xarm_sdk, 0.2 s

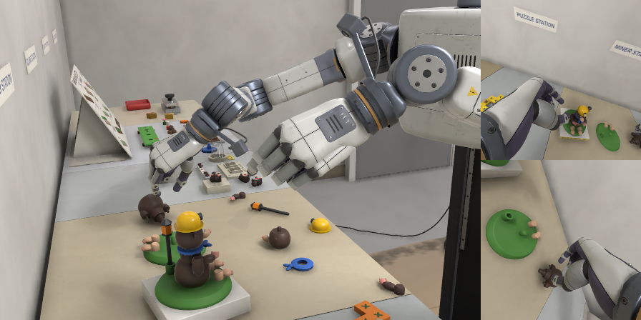R 615 -323 94, -3 -47 -88, 100 -5 0, 16, tips 15 25 125, 15 69 126, 6 44 75, -10 40 66, -21 39 60. L 669 73 259, 14 -75 -64, -98 -18 0, 11, tips 15 -28 125, 15 -66 125, 6 -44 74, -10 -40 66, -22 -39 59. Base. Camera 1062 562 470, -56 -77 -31, -80 60 -4
right.set_servo_cartesian([614.9, -323.3, 94.4, -179.8, 28.4, 87.2])
right.set_gripper_position(145)
right.move_thumb(14.9, 24.7, 124.8)
right.move_index(14.8, 68.5, 125.7)
right.move_middle(6.3, 43.6, 74.7)
right.move_ring(-9.6, 40.2, 65.7)
right.move_little(-20.6, 39.2, 59.7)
left.set_servo_cartesian([668.7, 72.9, 258.7, -179.9, -49.9, -79.8])
left.set_gripper_position(101)
left.move_thumb(15.1, -28.3, 124.6)
left.move_index(15.3, -65.7, 125.4)
left.move_middle(6.2, -43.7, 74.1)
left.move_ring(-9.7, -40.4, 66.4)
left.move_little(-21.6, -39.3, 59.2)
base.move(0.0, 0.0, 0.0)

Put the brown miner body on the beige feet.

right.set_servo_cartesian([615.9, -341.6, 77.9, -179.7, 38.3, 90.8])
right.set_gripper_position(142)
right.move_thumb(14.9, 24.9, 124.8)
right.move_index(14.5, 68.7, 125.7)
right.move_middle(6.1, 44.4, 74.2)
right.move_ring(-9.6, 40.2, 65.5)
right.move_little(-20.3, 39.3, 59.9)
left.set_servo_cartesian([668.7, 73.1, 258.5, -180.1, -50.0, -79.6])
left.set_gripper_position(98)
left.move_thumb(15.0, -28.5, 124.6)
left.move_index(15.2, -65.4, 125.4)
left.move_middle(5.8, -43.3, 73.6)
left.move_ring(-9.7, -40.5, 66.5)
left.move_little(-21.4, -39.3, 59.2)
base.move(-0.1, -0.2, 0.0)
